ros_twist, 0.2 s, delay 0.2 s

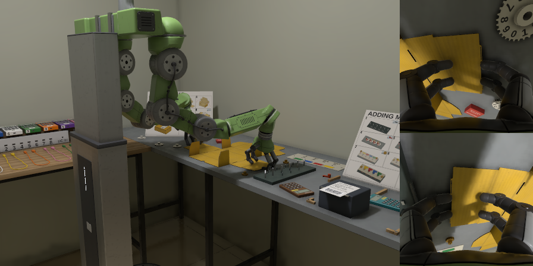R 532 -239 10, 11 27 -96, -18 95 25, 45, tips 18 -31 131, 18 30 131, -18 30 131, -18 -35 132. L 535 232 9, 10 -27 -96, 19 95 -25, 45, tips 18 30 131, 18 -30 131, -18 -31 131, -18 35 132. Base. Camera -642 -1294 510, 61 77 -22, 78 -62 -1

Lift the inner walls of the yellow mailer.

right_twist: {linear: {x: 0.010, y: 0.012, z: 0.013}, angular: {x: -0.03, y: -0.52, z: -0.39}}
right_gripper: {position: 0.045}
right_thumb: {thumb_x: 0.000, thumb_y: 0.000, thumb_z: 0.000}
right_index: {index_x: 0.000, index_y: 0.000, index_z: 0.000}
right_middle: {middle_x: 0.000, middle_y: 0.000, middle_z: 0.000}
right_ring: {ring_x: 0.000, ring_y: 0.010, ring_z: -0.004}
left_twist: {linear: {x: 0.008, y: -0.013, z: 0.016}, angular: {x: 0.02, y: -0.52, z: 0.41}}
left_gripper: {position: 0.045}
left_thumb: {thumb_x: 0.000, thumb_y: 0.000, thumb_z: 0.000}
left_index: {index_x: 0.000, index_y: 0.000, index_z: 0.000}
left_middle: {middle_x: 0.000, middle_y: 0.000, middle_z: 0.000}
left_ring: {ring_x: 0.000, ring_y: -0.010, ring_z: -0.004}
cmd_vel: {linear: {x: 0.000, y: 0.000}, angular: {z: 0.00}}
